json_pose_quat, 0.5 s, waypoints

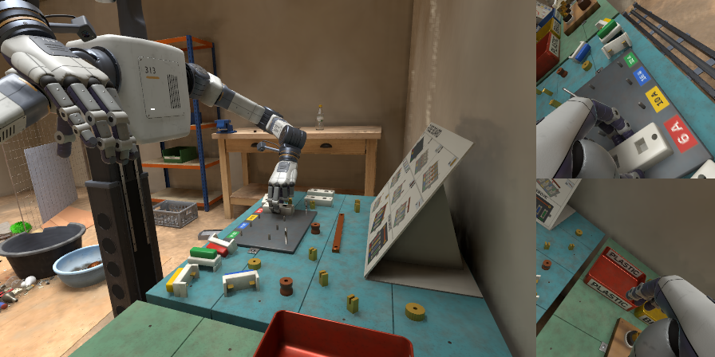R 385 -430 1090, 0 0 -100, 100 0 0, 96, tips 15 -12 123, 21 106 124, 4 106 125, -13 107 122, -28 104 102. L 427 100 830, -2 0 -100, -3 100 0, 31, tips 15 -24 124, 24 -70 125, 6 -70 125, -10 -42 56, -22 -42 51. Base. Camera 734 -684 1138, -38 89 -25, 92 38 -5
{"right": {"position": [0.385, -0.430, 1.090], "rotation": [0.000, -0.707, -0.707, 0.000], "gripper": 0.096, "thumb": [0.015, -0.012, 0.123], "index": [0.021, 0.106, 0.124], "middle": [0.004, 0.106, 0.125], "ring": [-0.013, 0.107, 0.122], "little": [-0.028, 0.104, 0.102]}, "left": {"position": [0.427, 0.100, 0.830], "rotation": [0.008, 0.013, -1.000, -0.002], "gripper": 0.031, "thumb": [0.015, -0.024, 0.124], "index": [0.024, -0.070, 0.125], "middle": [0.006, -0.070, 0.125], "ring": [-0.010, -0.042, 0.056], "little": [-0.022, -0.042, 0.051]}, "base": [0.000, 0.000, 0.000]}

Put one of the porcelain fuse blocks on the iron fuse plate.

{"right": {"position": [0.384, -0.430, 1.090]}, "left": {"position": [0.427, 0.100, 0.829], "gripper": 0.036, "thumb": [0.015, -0.020, 0.125], "index": [0.024, -0.073, 0.126], "middle": [0.007, -0.073, 0.125], "ring": [-0.010, -0.041, 0.056], "little": [-0.021, -0.041, 0.051]}}
